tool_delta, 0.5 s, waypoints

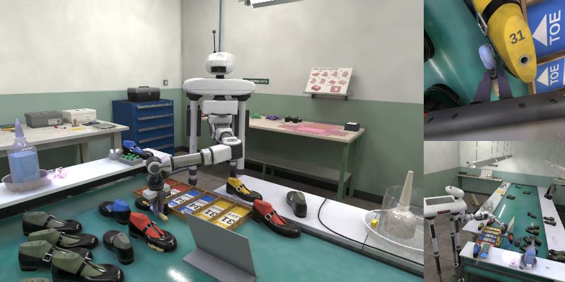R -221 593 1065, 5 100 6, 69 -7 72, 14. Base. Camera 1326, 0 24 97, 100 -2 0

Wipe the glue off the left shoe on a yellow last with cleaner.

R452519503499500494486 B500500500
